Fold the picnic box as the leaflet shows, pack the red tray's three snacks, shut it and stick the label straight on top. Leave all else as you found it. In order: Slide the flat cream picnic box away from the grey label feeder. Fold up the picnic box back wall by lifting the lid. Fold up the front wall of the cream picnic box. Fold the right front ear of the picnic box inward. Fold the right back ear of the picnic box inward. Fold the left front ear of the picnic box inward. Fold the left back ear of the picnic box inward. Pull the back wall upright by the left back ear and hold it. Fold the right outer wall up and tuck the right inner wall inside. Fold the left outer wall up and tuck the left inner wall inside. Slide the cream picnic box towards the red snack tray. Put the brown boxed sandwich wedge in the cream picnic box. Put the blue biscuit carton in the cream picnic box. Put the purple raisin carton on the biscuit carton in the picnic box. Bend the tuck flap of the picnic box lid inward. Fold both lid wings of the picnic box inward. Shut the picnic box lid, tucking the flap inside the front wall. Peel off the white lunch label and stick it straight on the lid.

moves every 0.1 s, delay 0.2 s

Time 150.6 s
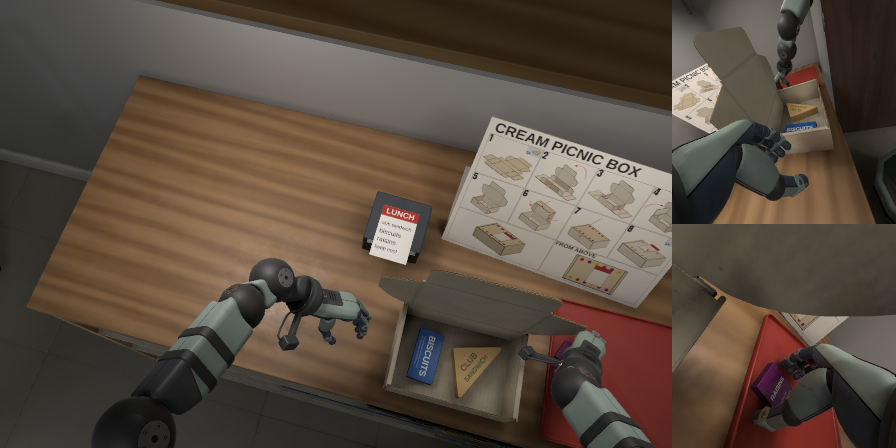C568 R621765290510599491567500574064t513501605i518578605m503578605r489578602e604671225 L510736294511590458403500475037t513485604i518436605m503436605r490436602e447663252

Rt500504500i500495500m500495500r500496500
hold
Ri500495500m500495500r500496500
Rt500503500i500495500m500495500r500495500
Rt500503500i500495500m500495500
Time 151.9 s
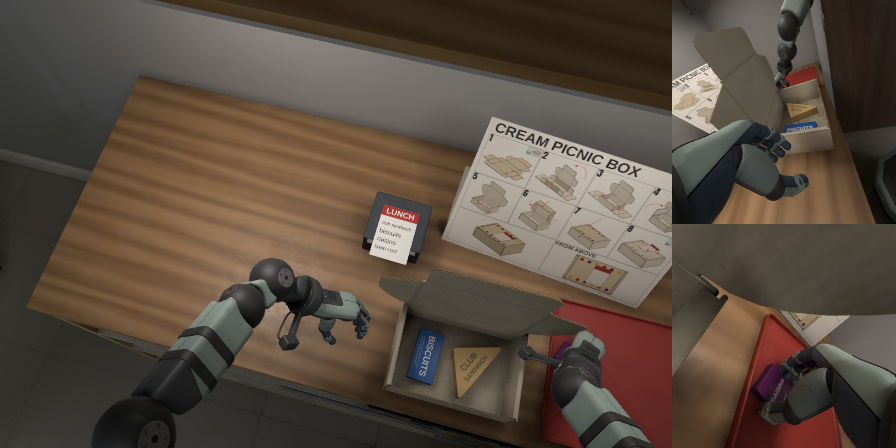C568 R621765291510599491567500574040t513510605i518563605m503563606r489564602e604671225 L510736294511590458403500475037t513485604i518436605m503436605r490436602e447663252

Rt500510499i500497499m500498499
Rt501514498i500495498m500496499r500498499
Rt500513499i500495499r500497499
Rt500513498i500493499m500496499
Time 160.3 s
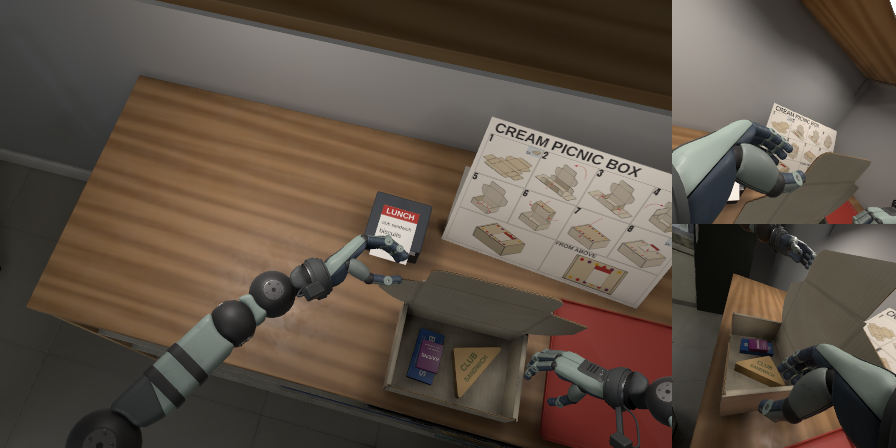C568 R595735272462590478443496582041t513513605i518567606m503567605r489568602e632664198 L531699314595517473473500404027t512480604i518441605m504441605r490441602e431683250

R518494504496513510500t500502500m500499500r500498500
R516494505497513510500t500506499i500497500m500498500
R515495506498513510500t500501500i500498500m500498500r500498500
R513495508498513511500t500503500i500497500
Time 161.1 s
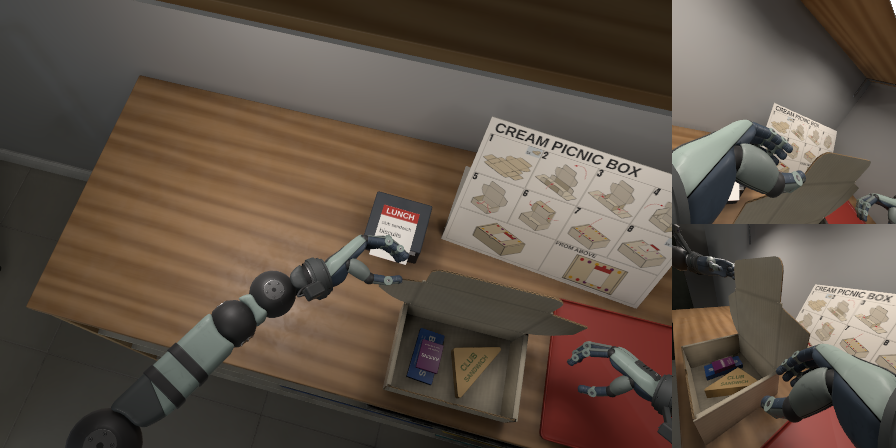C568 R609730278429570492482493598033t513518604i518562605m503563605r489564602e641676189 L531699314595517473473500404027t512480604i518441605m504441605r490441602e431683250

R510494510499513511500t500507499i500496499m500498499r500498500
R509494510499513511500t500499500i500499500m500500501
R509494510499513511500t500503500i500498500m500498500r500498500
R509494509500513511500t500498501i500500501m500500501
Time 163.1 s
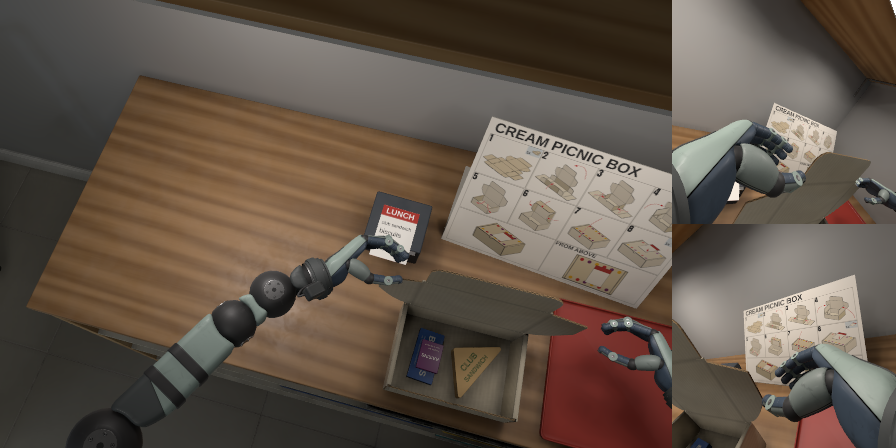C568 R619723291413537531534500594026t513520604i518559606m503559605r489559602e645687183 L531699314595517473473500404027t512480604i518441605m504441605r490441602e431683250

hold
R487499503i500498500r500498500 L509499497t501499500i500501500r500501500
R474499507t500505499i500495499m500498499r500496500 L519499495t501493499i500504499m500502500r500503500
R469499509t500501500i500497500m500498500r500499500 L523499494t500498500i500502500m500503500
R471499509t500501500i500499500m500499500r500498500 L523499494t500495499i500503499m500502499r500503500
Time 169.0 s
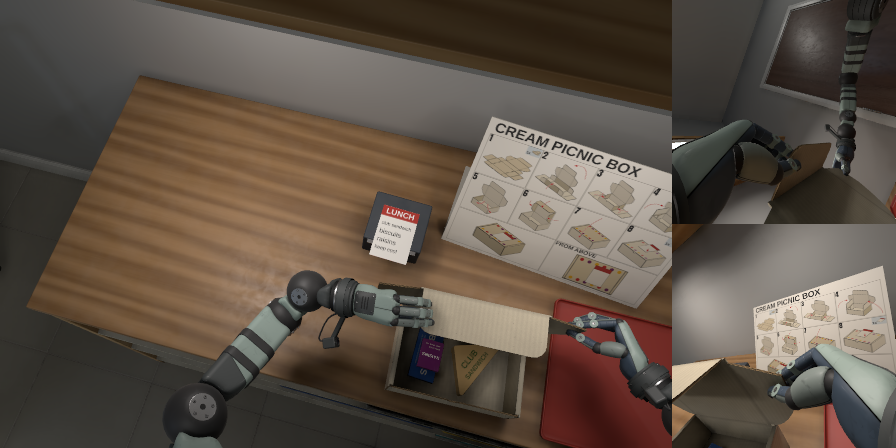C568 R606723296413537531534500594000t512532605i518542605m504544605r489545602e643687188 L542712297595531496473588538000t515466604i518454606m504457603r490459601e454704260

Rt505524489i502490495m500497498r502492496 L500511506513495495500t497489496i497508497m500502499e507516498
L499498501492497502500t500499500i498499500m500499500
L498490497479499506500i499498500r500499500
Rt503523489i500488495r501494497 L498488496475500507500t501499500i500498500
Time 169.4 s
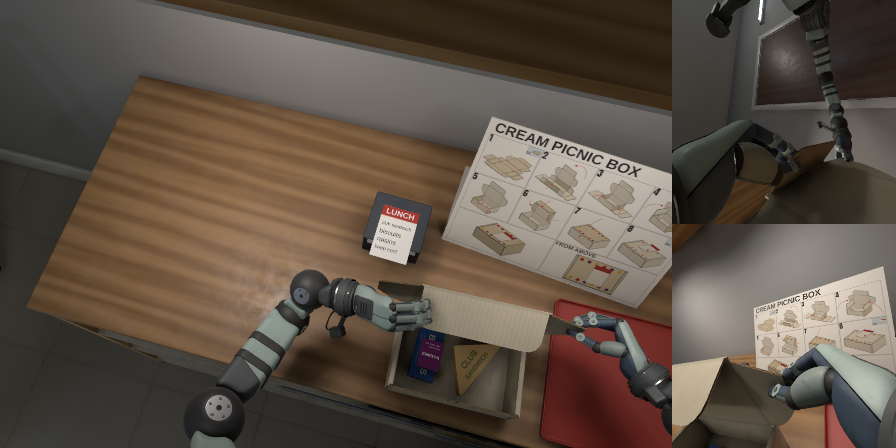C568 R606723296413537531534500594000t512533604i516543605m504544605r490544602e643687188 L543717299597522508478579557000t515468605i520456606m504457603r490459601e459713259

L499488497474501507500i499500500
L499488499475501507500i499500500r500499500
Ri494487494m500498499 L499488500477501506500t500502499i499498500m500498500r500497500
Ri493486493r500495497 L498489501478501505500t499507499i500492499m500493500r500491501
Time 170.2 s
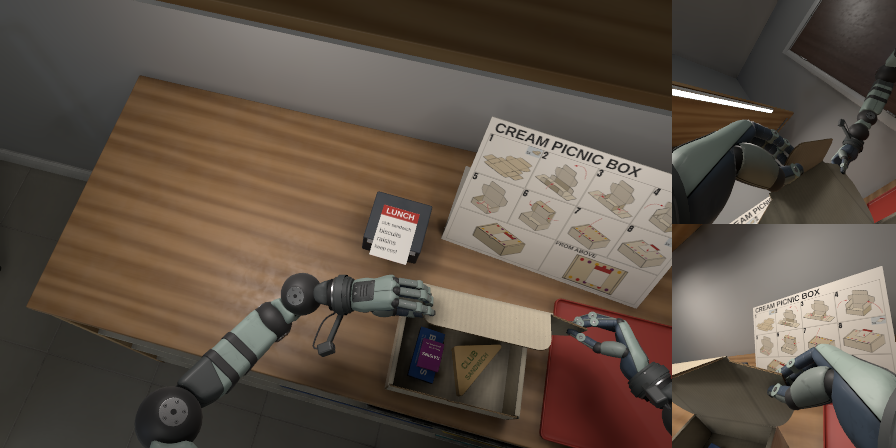C568 R606723296413537531534500594000t513533604i519542605m503544604r490544602e643687188 L540708299591538484460592492011t515472604i519447606m504451604r490452601e446699258

L476500508476492506500t499505500i500497500m500495501r500494500
Ri500488495m500497499 L478501509475490505500t499504500i500499501r500495500
L482503508476489505500
L484503507477489504500t499501500
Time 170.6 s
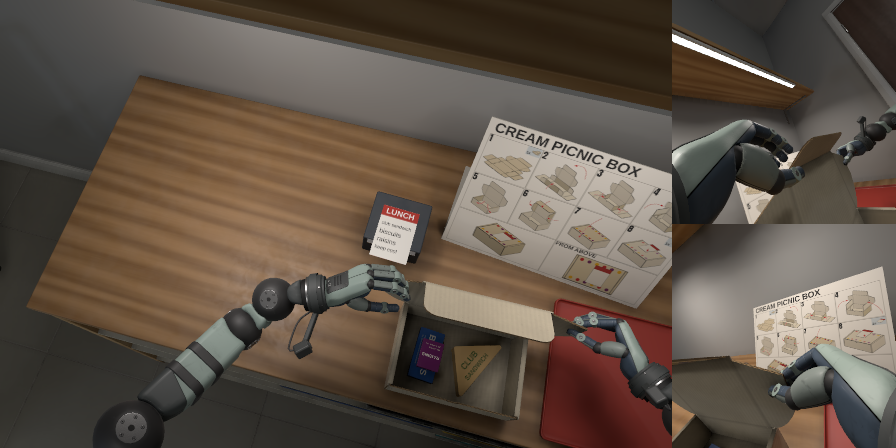C568 R606723296413537532534500594000t512533604i515543605m503545604r490544602e643687188 L530708303589540480455578456020t514477604i518443605m504445605r490445602e434693253

L485504508476489504500
L485505508476489504500e487496490
L485505508476489504500
L486506508476489504500
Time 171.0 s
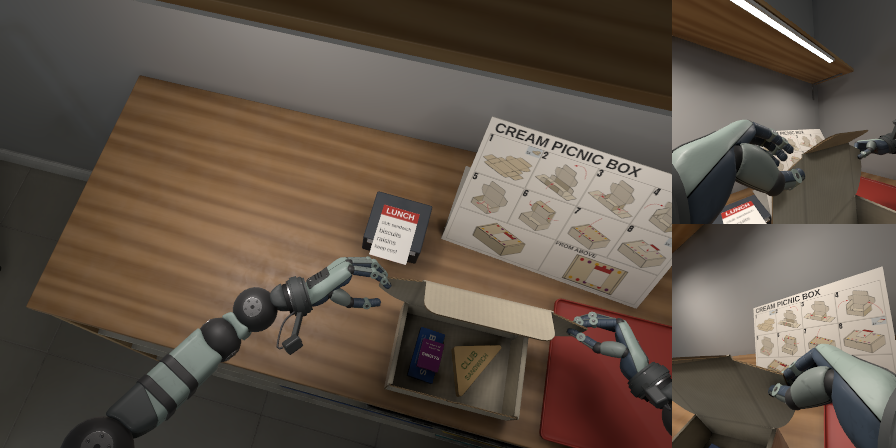C568 R606723296413537532534500594000t512534604i514544605m503545605r490544602e643687188 L523710307590539480461552424022t513478604i518443605m504444605r490443602e426689247

L487507509476489504500
L488511511476488504500
L494519513480490504500t500498500i500502500
Rt503522490 L502530517487494503500t500494499i500504499m500501500
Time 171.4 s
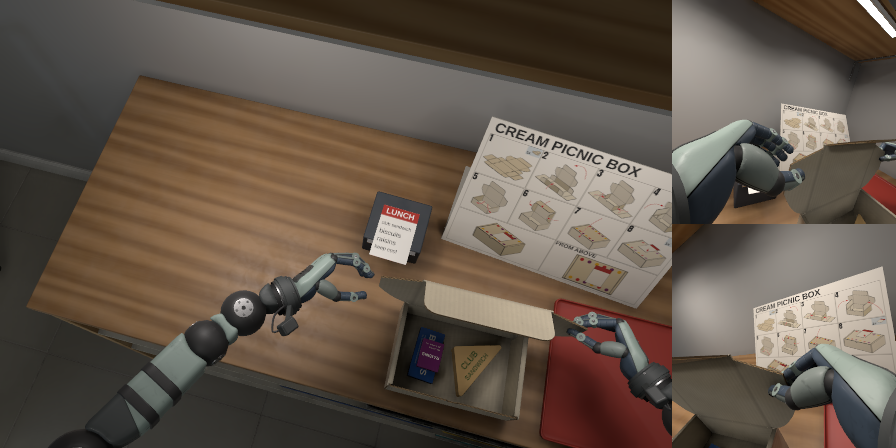C568 R606723296413537532534500594000t512534604i514544606m503545605r490544601e643687188 L517713312591537481473518405022t513478604i518443605m504444605r490443602e422686243

L506529515494497501500t500500501i500501500m500500501
L504515507498499500500t500501500i500499500
L501503501
hold
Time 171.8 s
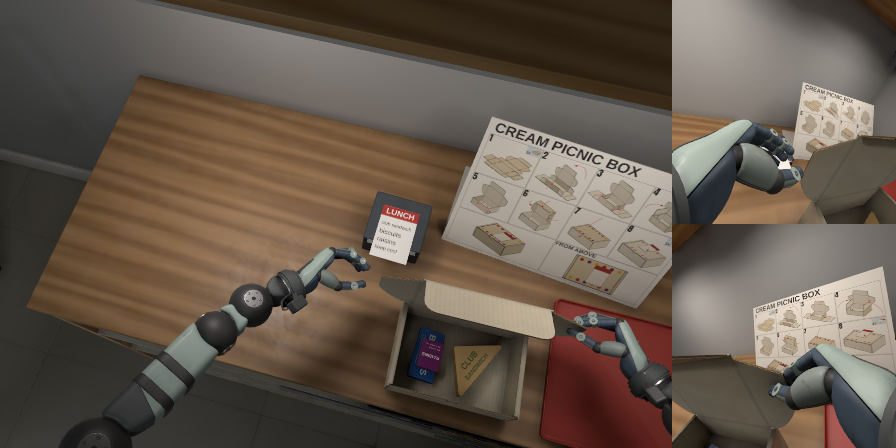C568 R606723296413537532534500594000t512534604i514544606m503545605r490544601e643687188 L518725319591537482481500402019t513476604i518445605m504444606r490443602e427687248

Ri502486494 Lt500501500
hold
hold
Rt501521491i496489495 L510499496500499500500m500501499r500501500
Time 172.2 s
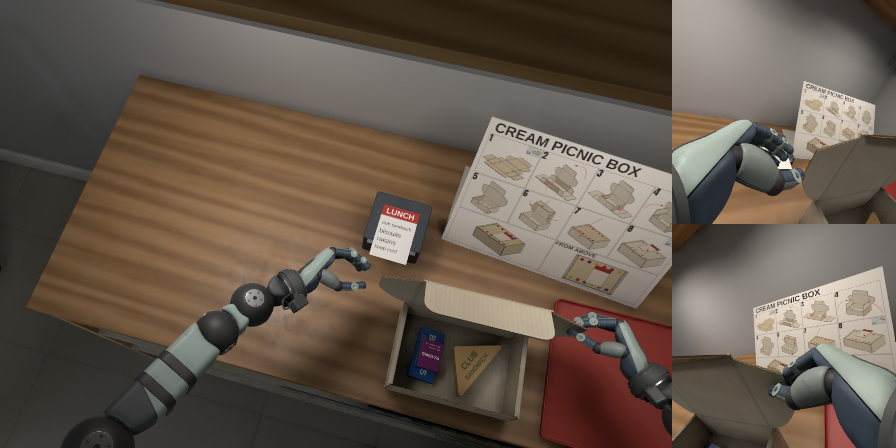C568 R606723295413537532534500594000t513533604i520543606m503544605r490544601e643687188 L518724319591537482481500402021t513477604i518444605m504443606r490443602e427687248

Rt500520491m500498499r501496498 L521499493t500499500i500501500
L525499491t500497499i500502499m500502499
Rt501519492i499489496 L523499492500499500500t500499500i500501500m500501500r500501500
Rt502518493r500496498 L514499495t500497500i500504500m500504500r500504500
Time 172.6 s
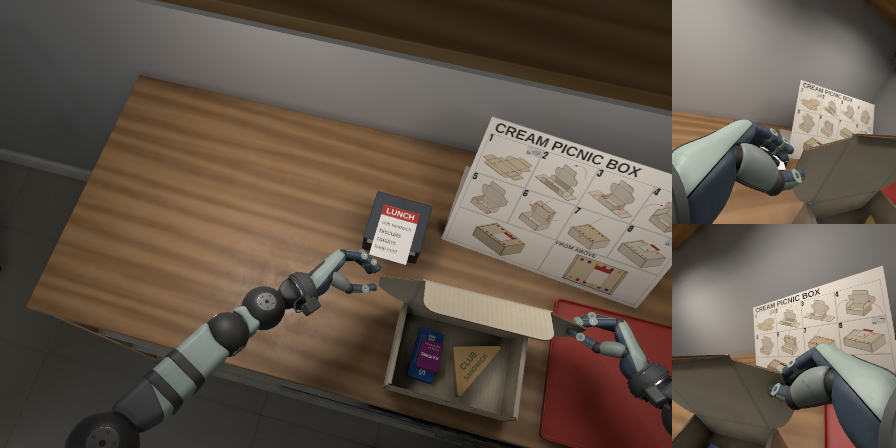C568 R606723296413537531534500594000t513533604i517543606m503544605r490544601e643687188 L524724317591537483482500402020t513477604i518444605m504444605r490444602e429687249

Rm501498499 Lr500505500
Rt501517493 Lt500497500i500504500m500504500r500505500
Ri499490496 Lt500497500i500505500m500504500r500505500
Lt500497500m500504500r500505500
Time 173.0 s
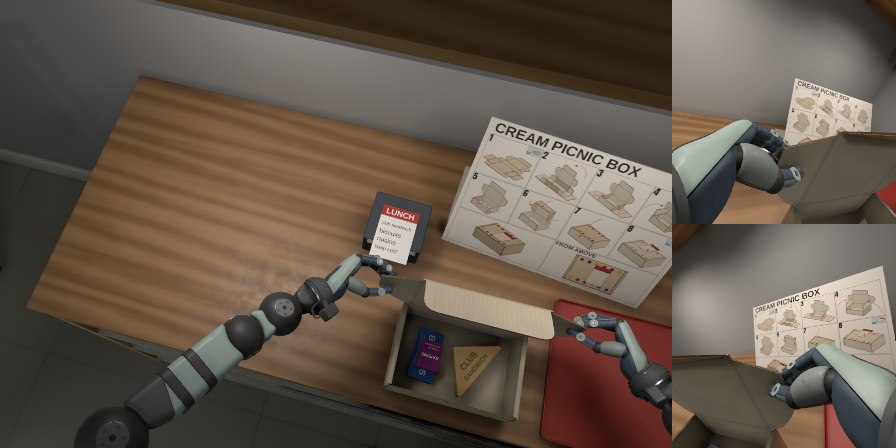C568 R606723296413537531534500594000t513533605i518543606m503545605r490544601e643687188 L529724315591537484483500401014t513474604i518448605m504448605r490448602e431686251

Lt500497500i500505500m500504500r500505500
Lt500497500i500505500m500504500r500505500
Lt500497500i500505500m500504500r500505500
Lt500497500i500505500m500505500r500504500
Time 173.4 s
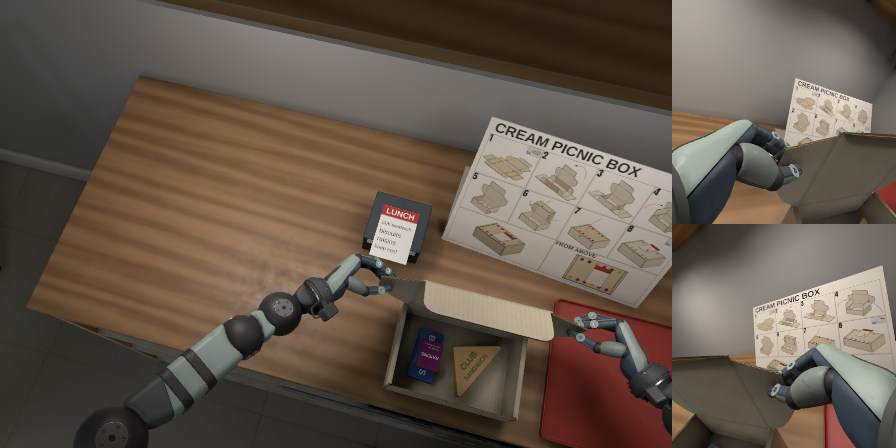C568 R606723296413537531534500594000t513533605i518543606m504544605r490544601e643687188 L529724316591537484483500401005t513471604i518454605m504453605r490454602e431687251

Lt500497500
Lt500497499i499503499m500500499
Lt501490496i499505497m500501498r500502499
Lt502484494i499508496m500502498r500503499
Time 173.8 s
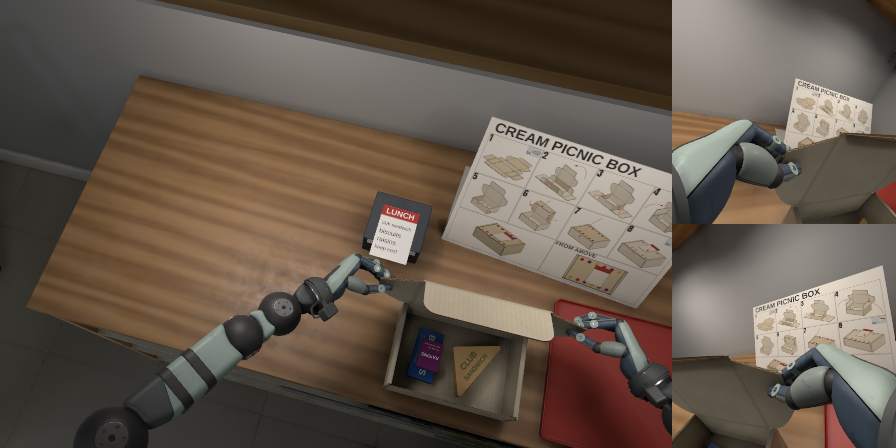C568 R606723296413537531534500594000t513533605i518543606m504544605r490544601e643687188 L529724316591537484483500401001t513470605i518457606m504457606r490457603e431687251

R499499498500502500500 L500499498500498500500t502484494
R497499494500511500500 L499499493500489500500i499509496m500503498
R495498490500521500500 L499499487500480500500r501504498
R493498486500525500500 L499499483500475500500e494502496
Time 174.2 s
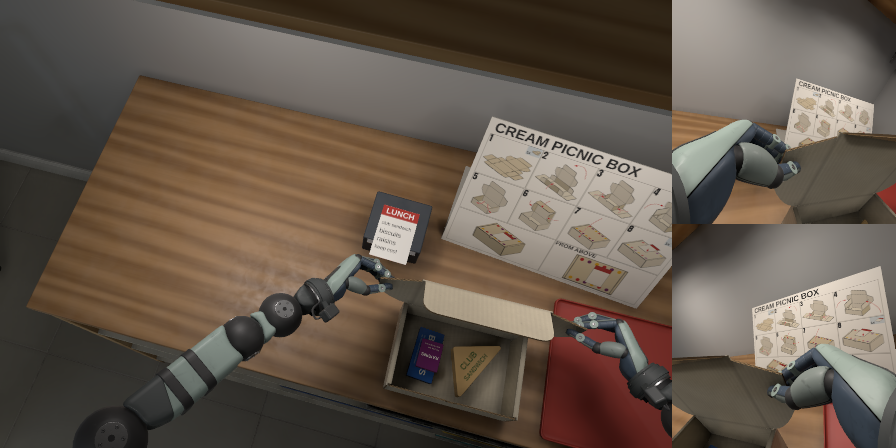C568 R606723296414537534537500593000t513532605i518543606m504544605r490544601e643687187 L529724315592537487486500401000t513468604i518457605m504456604r489457603e431686250

R491499486500526500500 L501499483500474500500m500503499
R488500488500526500500 L504500483500474500500
R486500490500525500500 L507500483499475500500
R487499492500518500500 L507500486499481500500
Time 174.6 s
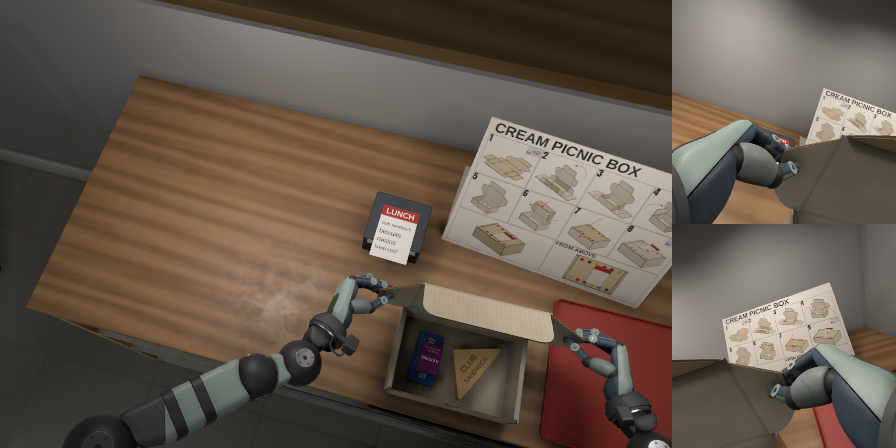C568 R604723291432537564569500573000t512532605i518542606m504544605r490544601e645686180 L528724310590538522523500403000t512468604i517457605m503456604r489456603e428686248

R489499493500513500500 L507500489500487500500
R489499495500510500500 L507501491500490500500
R489500495500510500500m500499500r501498499 L507502490500490500500e525515514
R489500496500509500500 L507501490500490500500e530528515
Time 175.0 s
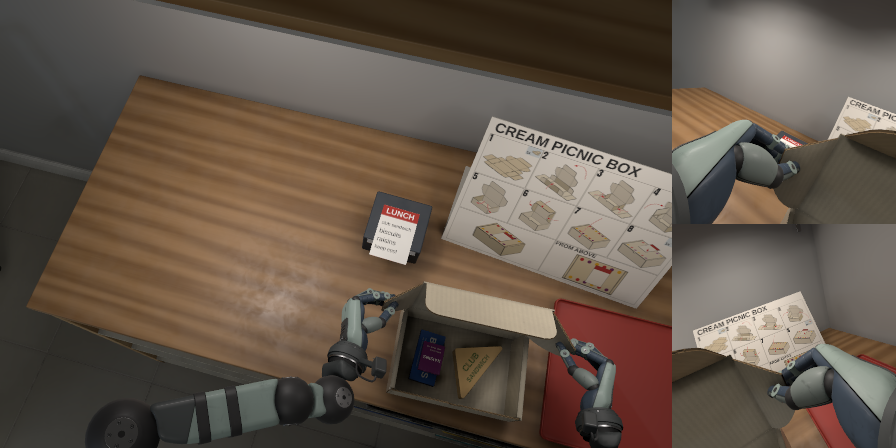C568 R601723288451537579585500553000t512533605i518543606m504544605r490543601e644684183 L530724306581538544548500412000t513468604i517457605m503456604r489456603e436684253

R489500497500507500500 L508501493500493500500e530529513
R490500499500504500500 L508501495500495500500e529526511
R490500499500503500500t502518492r499500500 L508500495e527524507
R489500499499502500500 L517498490500500499500e526536504
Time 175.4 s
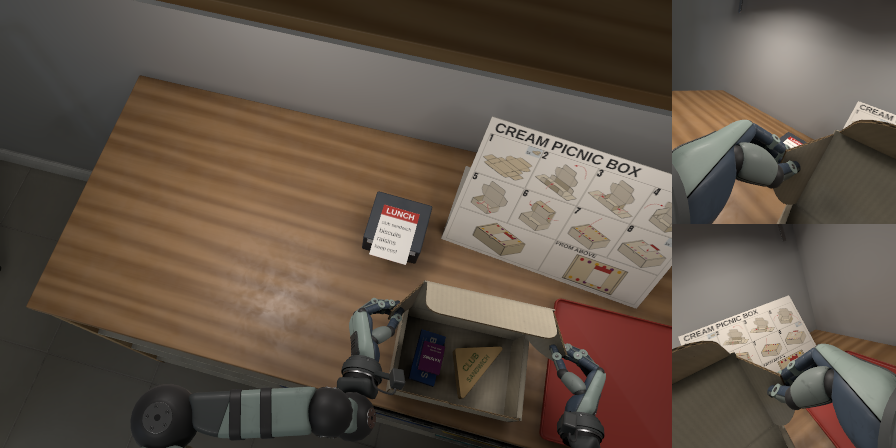C568 R598723287461536585591500542000t513533605i518543606m504544605r491543600e642683190 L532724303575538554558501419000t513468604i517457605m503457604r490458602e446693258

R489501499499502500500i498489495r499502501 L525495487501502498500e526560495
R489500499500502500500 L514497491501499499500e522575483
R488500499500502500500 L496503497499494500500t499485494e517571476
R486501499499501500500t500517493 L496503497498494500500e516545481
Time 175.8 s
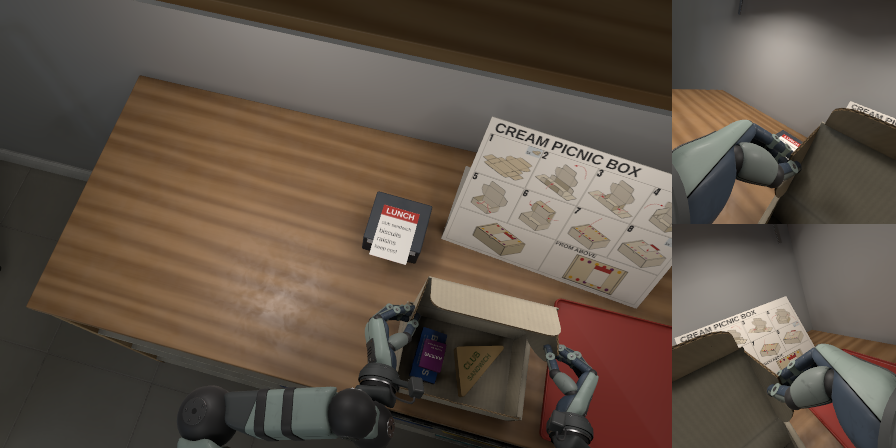C568 R596723287465536586593500537000t514533604i517545606m504544605r490543601e639683195 L539723301575536555559501419001t515469604i517454606m503455604r490460601e457710259

R487501499499501500500 L502500494499496500500e515524488
R488500500500502500500t501511496i501490496 L507500493500498500500t499490496i500509497m500503499e515513493
R487500501t500503499i501497499m500499499 L509500494t500497499i500503499m500501499e511504498
R488500501499499500500t500499500i500499500m500499500 L507500496t501500500i500501500m500501500r500499500e503496503
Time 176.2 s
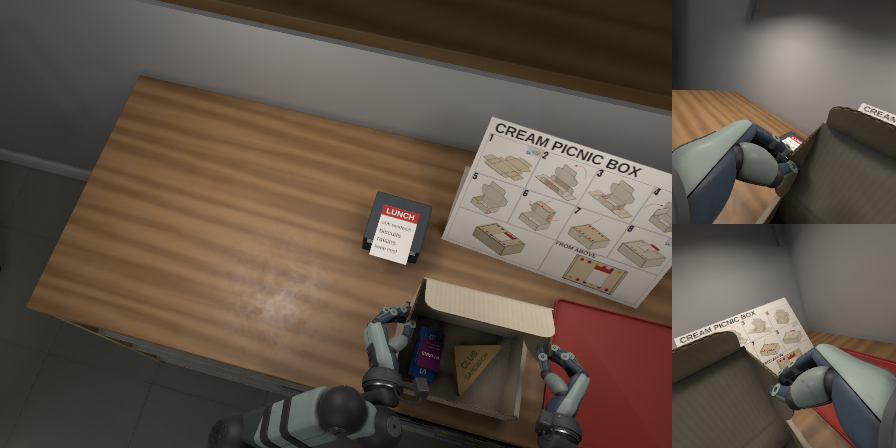C568 R592723287469537588594500534000t513534604i516547607m504546605r489544601e635686202 L537724300570537561566500425000t514468604i517454606m503456605r490460601e464733250

R496501499499496500500i499499500m500500499r500501500 L500500498499504500500t500500499i500500499m500500499e487486507
R505502496499495501500t500500499i499499499m500500499r500502500e522490468 L493500500499506500500t499499499m500500499r500498500e473475511
R511500494499494501500t499502499i500497499m500499499r500501500e522489463 L490499500500506500500t499498499i500502499m500501499r500499500e464462515
R511499493500493500500t499499499i499501499m500502500r500503500e518489465 L488498500500507500500t499500500i499499500m500498500r500498500e458445516
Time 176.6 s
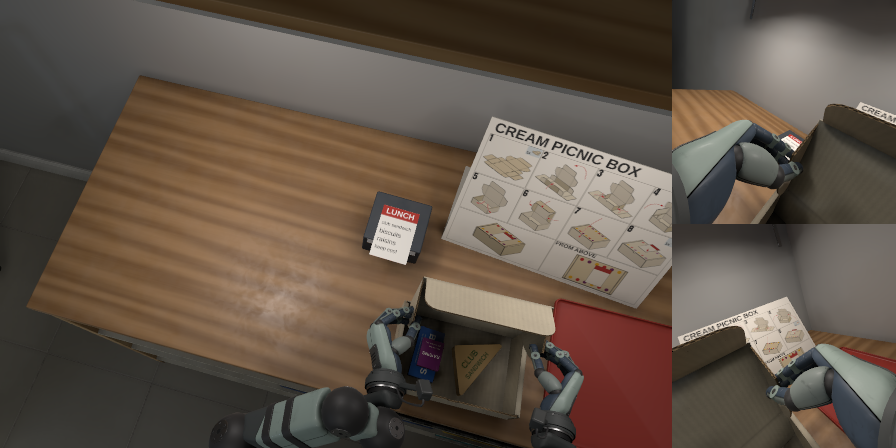C568 R591723287467537587594500535005t514531605i516550607m503547605r489545601e634687205 L538724300571537560564500423004t515470604i517452606m503455604r490459601e465733250

R511498493500492500500t499495500i499508499m500505500r500506500 L486498499500507500500t500505501i499495500m500494501r500494500e455433511
R511497492500491500500t500497500i500506498m500502500r500503500 L484499498499507500500t500503501m500495501e456432502
R510497490501490500500t500495500i501510496m500504500r500505501 L483500496499509500500t499506501i500493500m500493501r500489501
R509497488501490500500t500493500i502508498m500506500r500507501 L484500494499510500500t499508500i501492500m500492500r500486501
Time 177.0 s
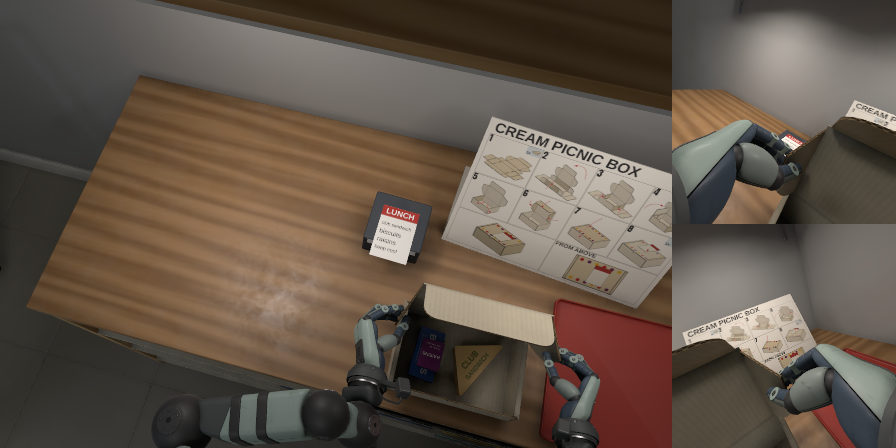C568 R596723284458538583589500545008t513529604i515551607m503550605r489549601e642683190 L533724300576537553557500418008t514472604i517450606m503452604r490455601e447712256

R509498489501489500500t500491500i502508500m500509500r500510501 L485498494500511500500t499508500m500492500r500489501
R512499494500485500500t500496500i501500501m500504500r500505500 L486499498500514500500t499501500i501500500m500499500r500498500
R518498501500479501500t500495500i501501501m500505500r500505500 L484497508500520499500t500502500i500499500m500498501r500499500
R522496507502475500500t500496501i500501501m500504500r500504500 L484496516501525499500t500502500i500499500m500498500r500499500
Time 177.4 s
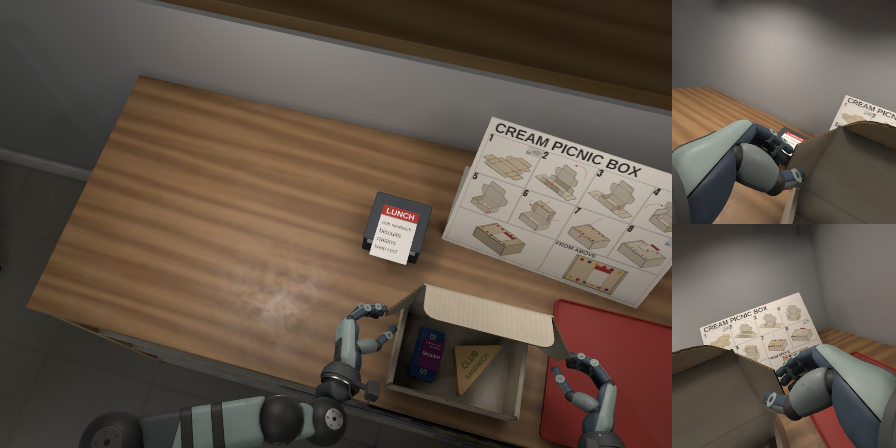C568 R601723280443537573579500562025t512521604i517560605m503558605r489558602e647687173 L526724298585538537540499408024t513479605i517442606m503443605r490442602e426694247

R522496511503473498500t500492500i500506500m500507500r500507500 L485495521502528499500t500506500i500494500m500493500r500494500
R518495512505475495500t500496500i500503500m500503500r500503500 L489495520505527501500t500502500i500499500m500498500r500499500
R509493511509480491500t500495500i500505500m500504500r500505500 L495494514509522503500t500504500i500497500m500497500r500497500
R502491508512485487500t500498500i500502500m500502500r500502500 L501493508512518504500t500502500
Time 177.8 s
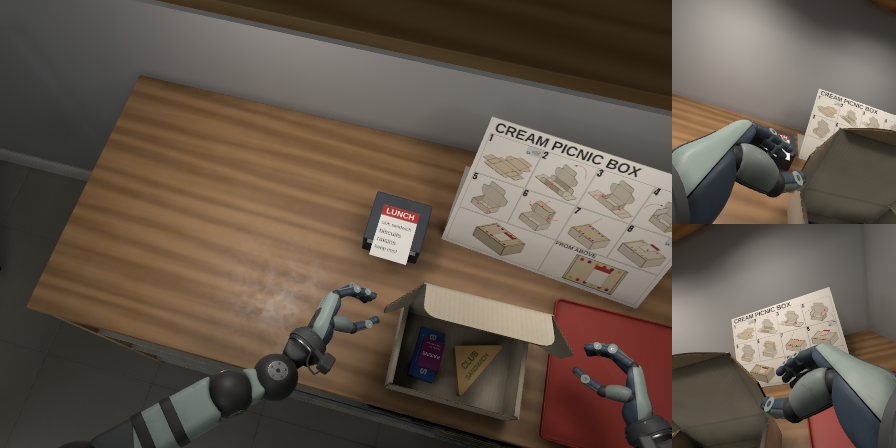C568 R610721283421537549550494586035t512515604i517563605m503563605r489563602e647688171 L520722305593537504503503400031t513482605i518439606m503439605r490439602e418693240

R499490506514489485500t500495500i500505500m500505500r500505500 L504492504514515505500t500505500i500495500m500495500r500494500
R497490506515490485500t500497500i500502500m500503500r500502500 L506492502515513505500t500501500i500498500m500498500r500498500
R497490506516490485500t500494500i500505500m500505500r500505500 L507493502516513506500t500504500i500496500m500496500r500496500
R497491507516491485500t500497500i500502500m500502500r500502500 L507493504516513506500t500502500i500499500m500499500r500499500
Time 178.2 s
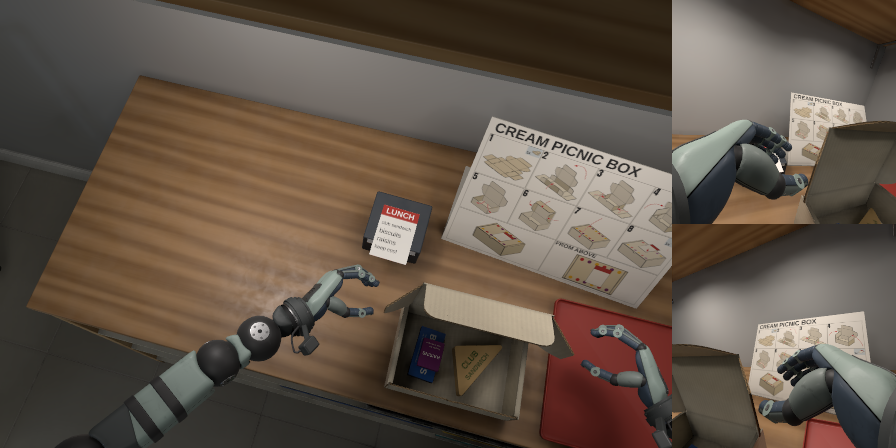C568 R611718287421544542532471590042t512512604i517566605m503566605r489567602e647687175 L521720308590544491481520404036t512485605i518437606m503437605r490436602e420693242

R497491507516491485500t500495500i500505500m500505500r500505500 L506493504515513505500t500505500i500495500m500496500r500495500
R497490506516490485500t500498500i500502500m500502500r500502500 L506492503515513505500t500502500i500498500m500499500r500498500
R497490506516490484500t500495500i500505500m500505500r500505500 L506492502516513506500t500504500i500495500m500496500r500496500
R497492504512493487500t501493500i500507500m500507500r500507500 L506492502516512506500t500502500i500499500m500498500r500499500
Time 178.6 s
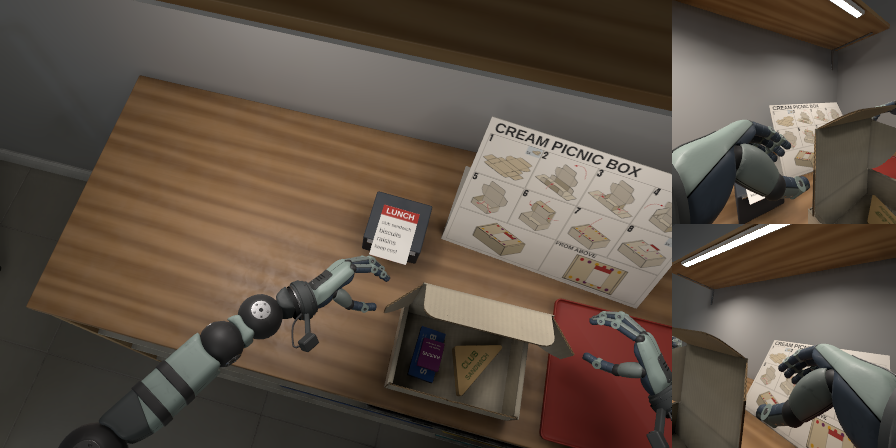C568 R610714290427553542505442581052t512507604i517571605m503571605r489571602e645686182 L524717310582555485458542420043t512489605i518433606m503433605r490432602e425690246

R499496501506496494500t501490500i500510500m500510500r500510500 L506492502516512505500t500505500i500496500m500495500r500496500
R500498499t500492500i500509500m500508500r500509500 L506493502515513505500t500502500i500498500m500498500r500498500
Rm500505500 L507492502515513505500t500505500i500495500m500495500r500495500
L505494502512509504500t500507500i500493500m500493500r500493500
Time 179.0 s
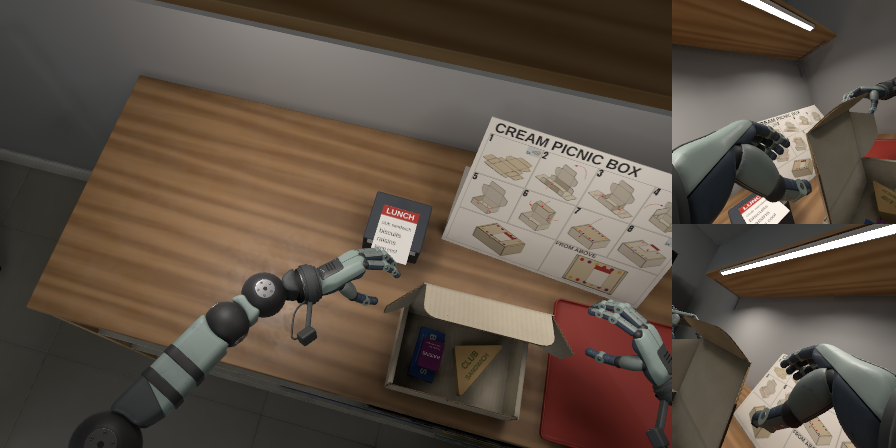C568 R609712292430557543492433574067t513499604i517579605m503579605r489579602e644686185 L526715311575564484442553438049t512492605i518430606m503430605r490430602e429688249

L502496501506505503500t500510500i500490500m500490500r500490500
L500499499t500511500i500489500m500489500r500489500
L499500498500500500500t501511499i500491500m500489500r500489500
R499499499 Li500493499m501492500
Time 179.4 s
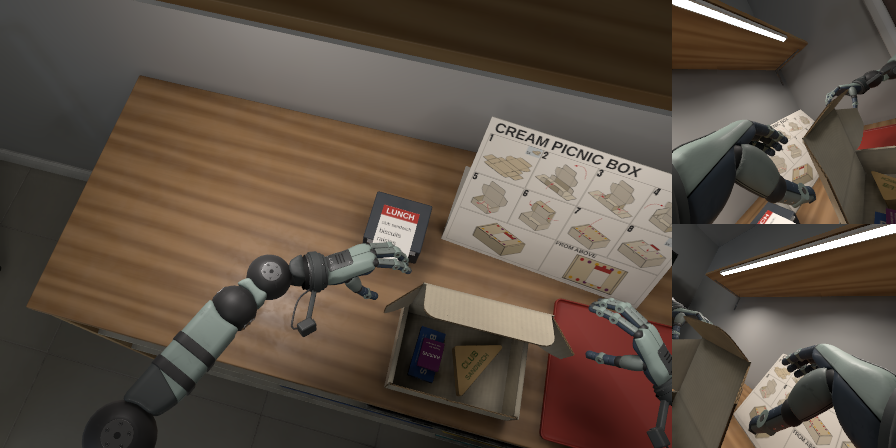C568 R609712292430556543493434574074t512496604i517583605m503582605r489583602e644686185 L528713312570570485432558454067t512500605i518421606m503422605r490421602e434685252

Lr500495500
L500499499
R495499498501501500500 L504499497501500499500t500501500m500499500
R485499497503501499500 L512499493503501499500
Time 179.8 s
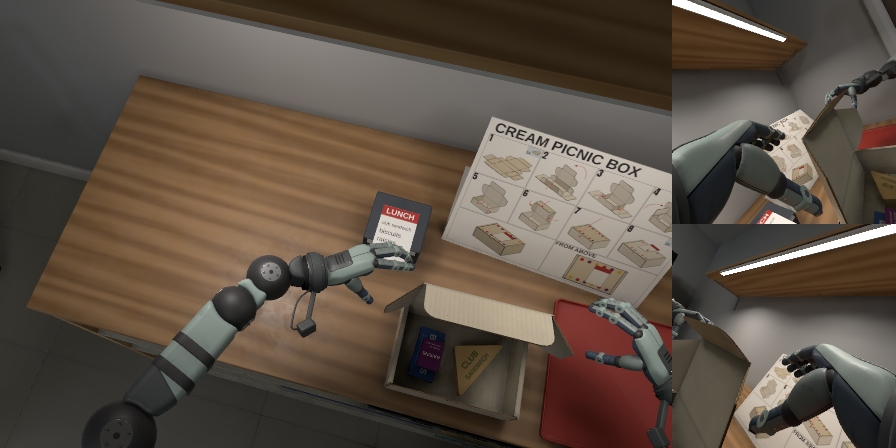C568 R609712292430556543493434574074t512496604i517583605m503582605r489583602e644686185 L528713312570570485433558454081t513509604i518413605m504412606r490411602e434685252

R478500497504500499500 L518500488504502499500
R477500496503500500500 L519500486
R476500496502500500500 L519500486501500499500
R476499497t501501500 L519499486e506504504
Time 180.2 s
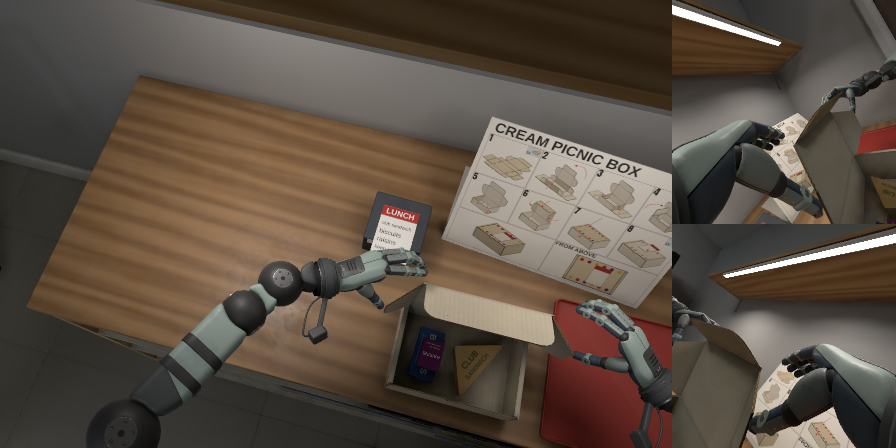C568 R603712291431555546493431572074t512496604i517583605m503582605r489583602e644686185 L534713309571569487433560457081t513510603i518412605m504412606r490411602e436685253

R476500499 L520500487
R477500501 L520501490t500498501
R481500501 L517500492
R490499501 L509500495
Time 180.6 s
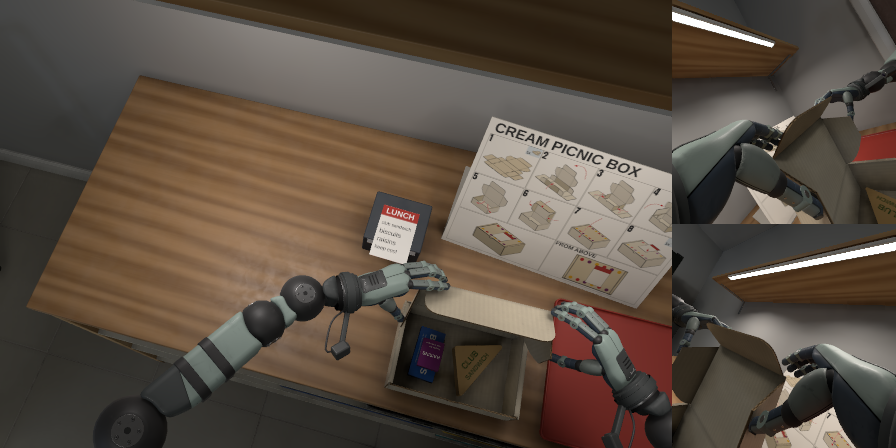C568 R593713291431555547492430571075t512495604i517583605m503582605r489583602e643685186 L542714304571569487433561457081t513511603i518412605m504412606r490411602e437686254

R496499500t501501501 L503499498
R498499499 Lt500497501
hold
hold
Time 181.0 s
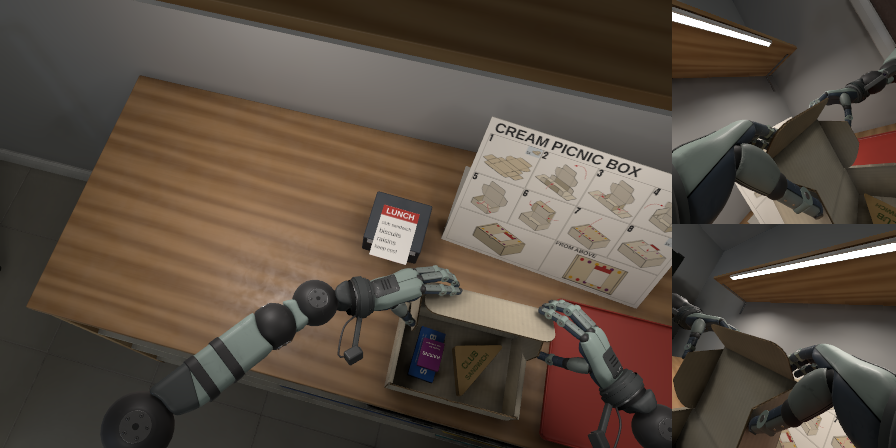C568 R589713291431555547492430571074t512496605i517583605m503582605r489583602e643684188 L546714302571569487433561457081t512511603i518412605m504412606r490411602e440686255

R500504499t502501500e500506502 L499504499
R499509499 L499509499
R498511495502500500500 L498511495502501499500
R497509491507499499500 L497509489506502497500
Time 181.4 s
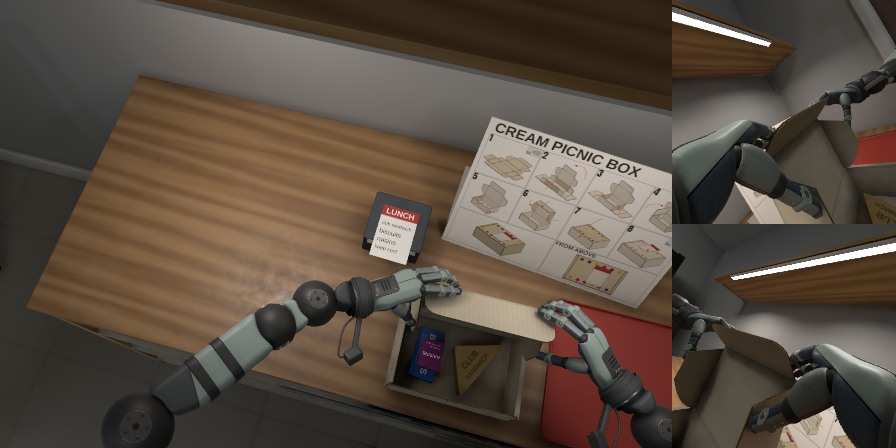C568 R589714291431555547492430571073t513496605i517583605m503582605r489583602e643685188 L546715302571569487433561457081t512510603i518412605m504412606r490411602e440686255

R496509486511498499500 L495510484510503495500
R496509483514498498500 L495511481513504493500
R496510482515498498500i500498500 L495512480514505493500t501498501
R496511483516497498500t500501500 L495514480514506493500i499503501
